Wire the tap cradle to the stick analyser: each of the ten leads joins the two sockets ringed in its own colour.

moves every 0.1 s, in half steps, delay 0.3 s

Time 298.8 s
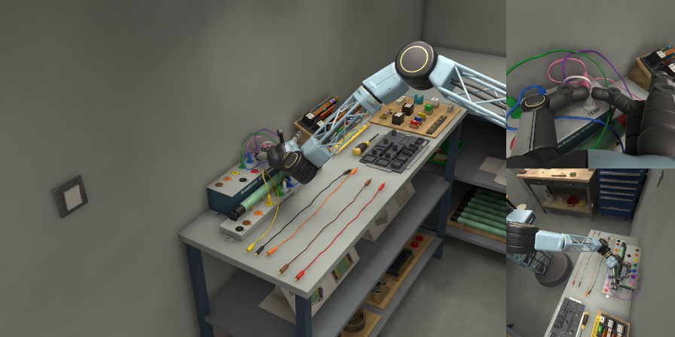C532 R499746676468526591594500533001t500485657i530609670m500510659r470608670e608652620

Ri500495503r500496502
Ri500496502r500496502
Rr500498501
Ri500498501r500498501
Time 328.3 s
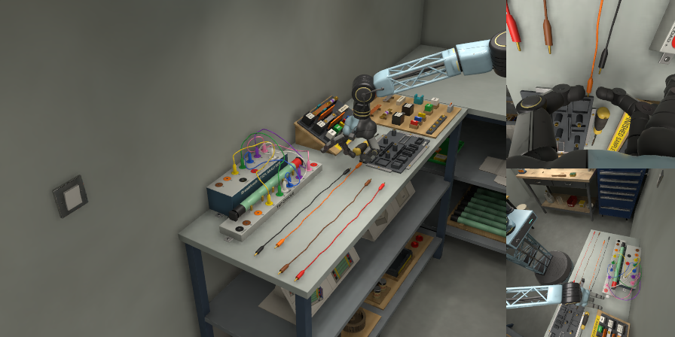C532 R577763683495600503415494552016t500479658i530625656m500519660r470622659e686658649

R501544510500492500500
R501538506
R500528502
R500518498
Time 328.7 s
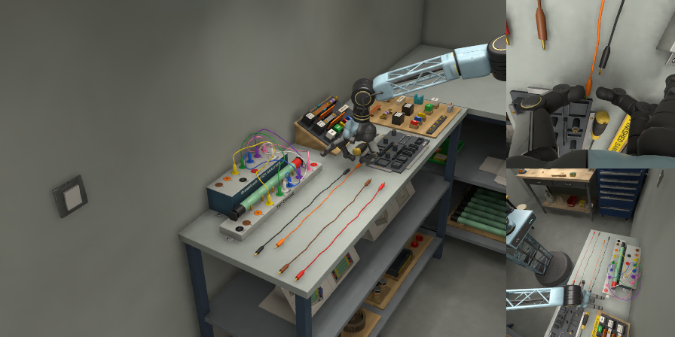C532 R577769685495600502413495549016t500479658i530625656m500519660r470622659e685661649

R500510500
hold
hold
hold
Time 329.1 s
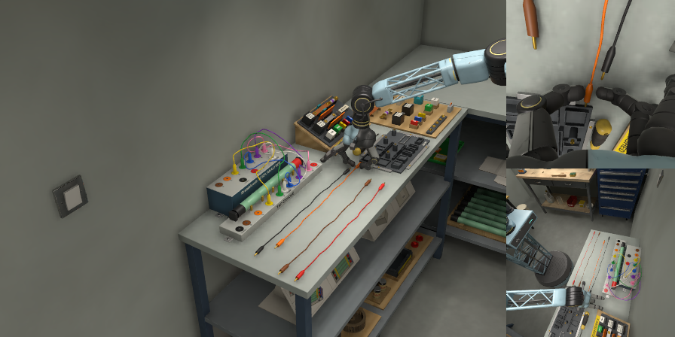C532 R577775685495600503412495548016t500479658i530625656m500519660r470622659e684665650

R500498500t500503501m500496500r500503497
R500496500t500504500m500495500
Rt500504500m500495500
Rt500504500m500495500r500503497
Rt500504500m500495500
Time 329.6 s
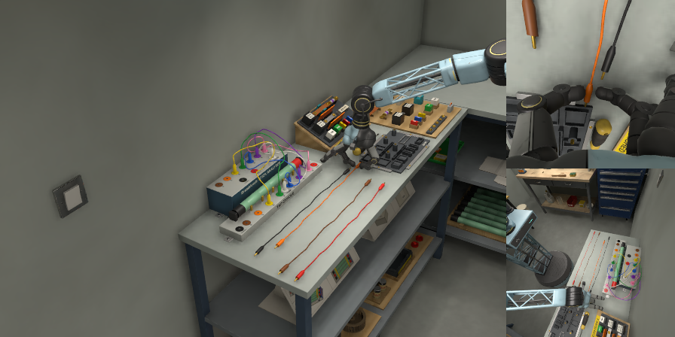C532 R577774685495600503412495548013t500480658i530625656m500517660r470622660e684665650

Rt500499500m500499500
Rt500501498i500499502m500495497r500502498
R500498498t500503498i500498502m500493496r500501499
R500492498i500496504m500494497
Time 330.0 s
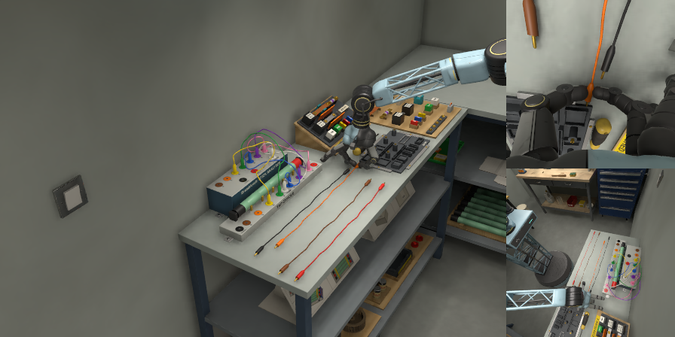C532 R577774685495600503412494548005t500484658i530625656m500513661r470621661e684665650

R500480500i500494505r500501499
R500464500t500504498i500494505
R500454500m500494497r500501499
R500466500t500505498i500496503m500493497
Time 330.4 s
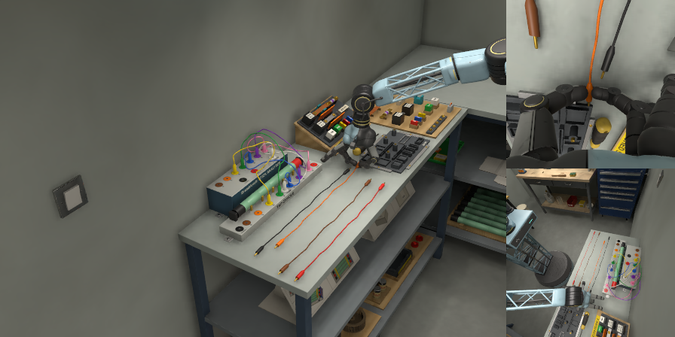C532 R577773685495600503412494548004t500484658i530622659m500511660r470619662e684664649

hold
Rt500506497i500497502m500491495r500502498
hold
R498496498500502500500t500507496i500497502m500489494r500502498
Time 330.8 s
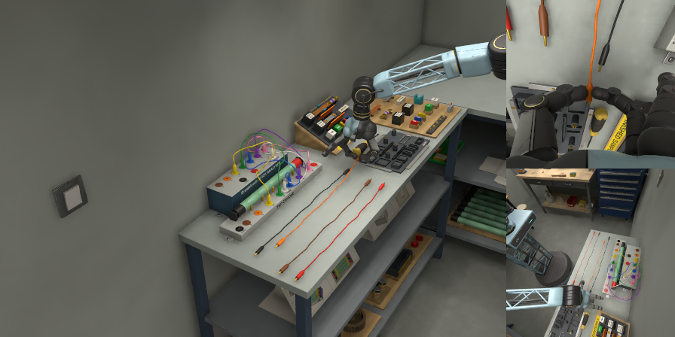C532 R577766685495600503412494548004t500484658i530616664m500511660r470616664e685660649

R491480491502510500500
R480464482504520502500t500508495i500497502m500488493r500503498
R461454468505534507500
R446456455509548511500t500509495i500498502m500486492
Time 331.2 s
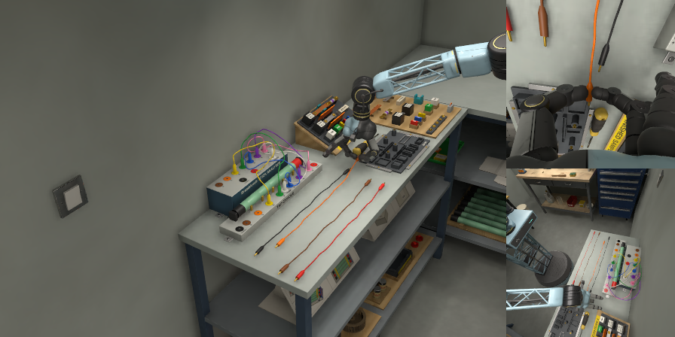C532 R577766685495600503413494549004t500484658i530613666m500511660r470613666e685660649

R434464448511554515500e473460491
R433468444510554517500t500510494i500497502m500485491r500500499
R435474444508552519500i500499501m500484491
R435478446510550519500
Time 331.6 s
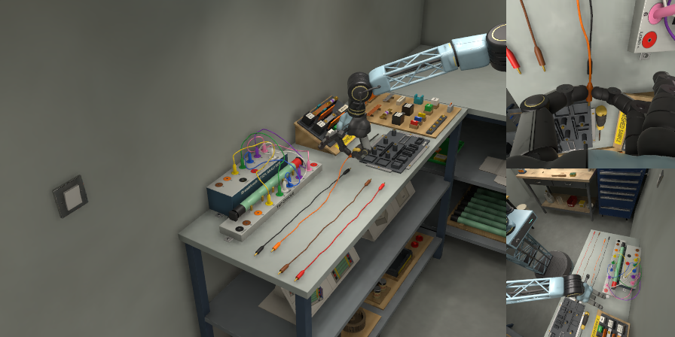C532 R568757678492599509430487570004t500484658i530611667m500511660r470616665e682652648

R435482446510548521500t500511493i500499500m500483490r500502498
R435484446510546523500t500512493i500501499m500482489
R436488448510546525500i500499500r500504497e464500495
R436488448510544527500t500513492i500497502m500481488e462510497
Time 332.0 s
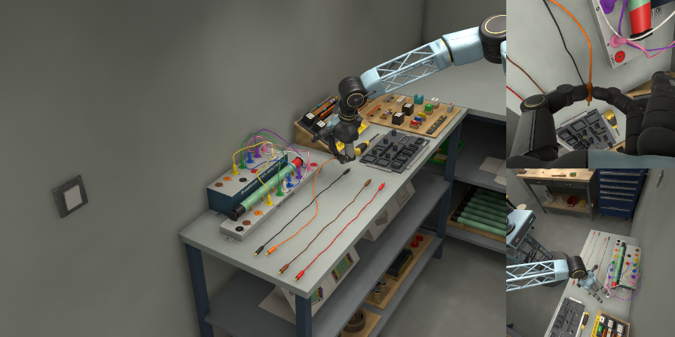C532 R555752667485597521462475589003t500484658i530610668m500511660r470610669e675644645

R437490446511542529500e456508494
R437488446513542531500t500514491i500495503m500480487r500503497e447500489
R435492444513540533500e445510491
R435496446513538537500m500478486r500503498e439522490
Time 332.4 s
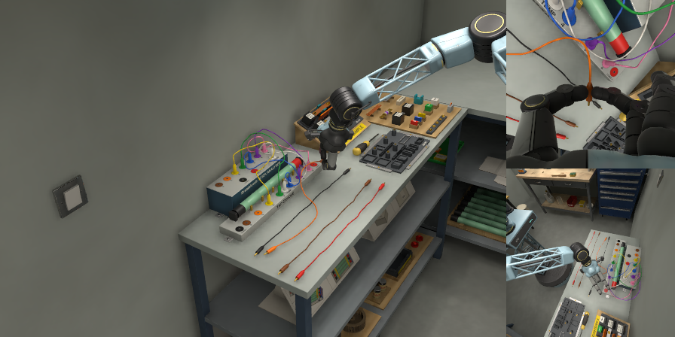C532 R542749657477592533496465594003t500484658i530608670m500511660r470610669e666642644

R433496446514536539500t500515490i500497501m500478485r500504497e433534490
R431498441514536541500e429546489
R429498439516534546500t500516490i500497501m500476484r500502499e423554487
R429502439518530548500e417566482
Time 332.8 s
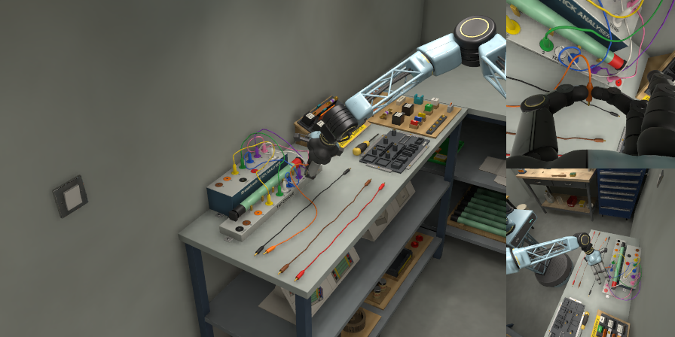C532 R528748646468581548531461587003t500484658i530604672m500511660r470609670e654644641

R429502439520526550500t500517489i500498501m500475483r500502498e414568476
R429506439522524550500e407576467
R429508441523520552500t500517488i500498501m500474482r500498501e405582461
R429512441523518552500t500518488i500498502m500473481r500494504e400590451
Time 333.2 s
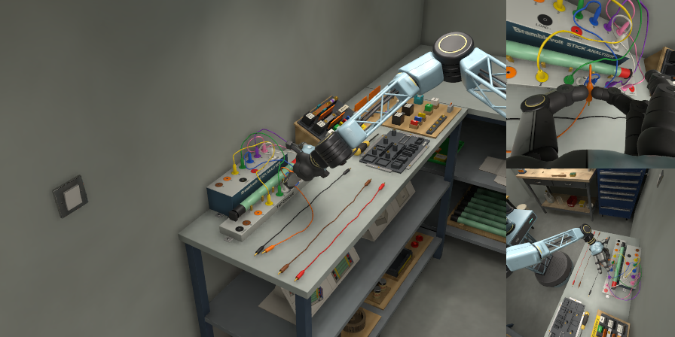C532 R514747634458564565561467572003t500484659i530600673m500511661r470610669e639654639

R431516441525514553500t500518487i500497502m500473480r500492504e399590441
R431522441528510551500
R435528446530506549500t500519487i500497501m500472480r500496502
R448530457524504540500r500494503
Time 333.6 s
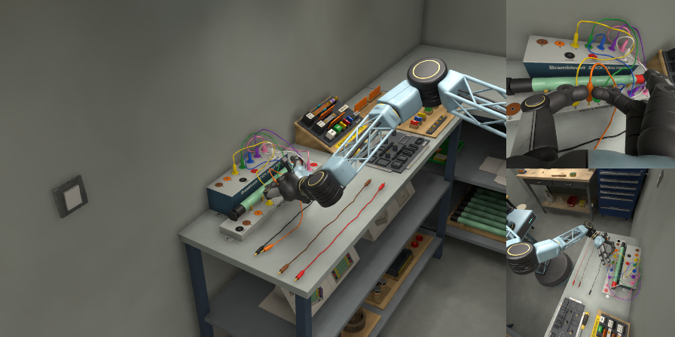C532 R499748623451537579580483558003t500484659i530599674m500511661r470606671e620670631

R465532469520502528500
R479528484511502513500
R491524493i500499500r500497501
R496512498
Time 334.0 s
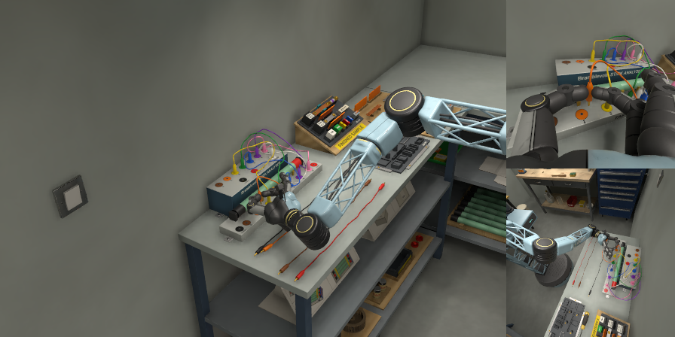C532 R487753613448507585585499553003t500485659i530595676m500511661r470599675e602687618

R500506500
hold
hold
hold
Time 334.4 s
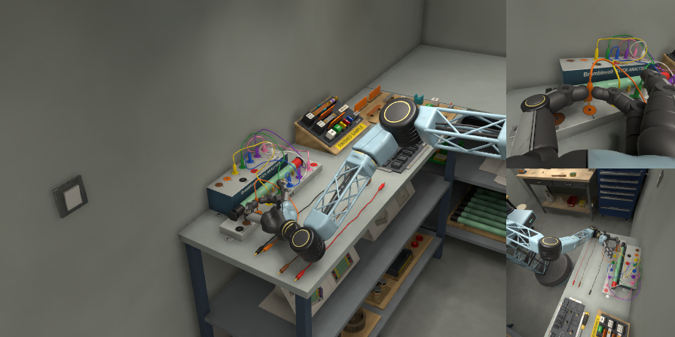C532 R485757611448503585585500552003t500485659i530594676m500511661r470595676e598693612

Ri500510496r500511495
Ri500517491r500517490
Ri500517490r500517490
Ri500516489r500516489
Ri500515489r500514490
Ri500511491r500511491
